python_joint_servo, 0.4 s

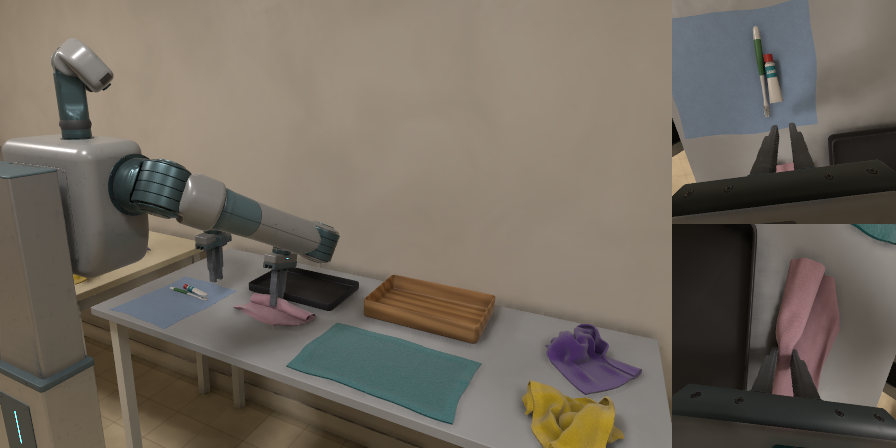R joints 60 29 -79 85 -104 92 -34, 574 -166 821, -24 0 -97, -97 3 24, 23. L joints 83 22 -108 105 -102 72 -5, 535 58 879, 0 1 -100, 100 -1 0, 20. Torso joints 796. Base. Camera -642 -1046 1532, 85 45 -28, 47 -88 1
right.servo_j([1.054, 0.509, -1.372, 1.484, -1.822, 1.605, -0.596])
right.gripper.move(0.023)
left.servo_j([1.450, 0.385, -1.887, 1.831, -1.787, 1.259, -0.083])
left.gripper.move(0.020)
torso.move(0.796)
base.move(0.000, 0.000, 0.000)

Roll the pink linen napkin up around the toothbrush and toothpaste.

right.servo_j([1.089, 0.380, -1.370, 1.143, -1.645, 1.765, -0.784])
right.gripper.move(0.020)
left.servo_j([1.451, 0.385, -1.887, 1.832, -1.787, 1.259, -0.083])
